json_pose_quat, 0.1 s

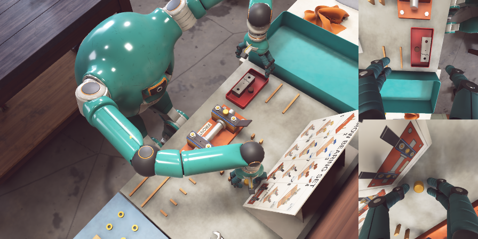R 630 -90 21, 0 1 -100, -74 -68 -1, 36, tips 0 -27 146, 12 26 147, -12 26 146. L 421 236 175, -1 0 -100, -100 4 1, 115, tips 0 66 145, 12 -65 147, -12 -65 147. Base. Camera 816 -483 1209, -39 32 -86, 76 64 -11
{"right": {"position": [0.630, -0.090, 0.021], "rotation": [0.004, -0.916, 0.401, 0.000], "gripper": 0.036, "thumb": [0.000, -0.027, 0.146], "index": [0.012, 0.026, 0.147], "middle": [-0.012, 0.026, 0.146]}, "left": {"position": [0.421, 0.236, 0.175], "rotation": [0.001, 0.693, -0.721, -0.003], "gripper": 0.115, "thumb": [0.000, 0.066, 0.145], "index": [0.012, -0.065, 0.147], "middle": [-0.012, -0.065, 0.147]}, "base": [0.000, 0.000, 0.000]}

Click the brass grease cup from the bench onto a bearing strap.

{"right": {"position": [0.630, -0.091, 0.022], "gripper": 0.025, "thumb": [0.000, -0.021, 0.146], "index": [0.012, 0.021, 0.147], "middle": [-0.012, 0.021, 0.146]}, "left": {"thumb": [0.000, 0.067, 0.145], "index": [0.012, -0.066, 0.146], "middle": [-0.012, -0.066, 0.147]}}
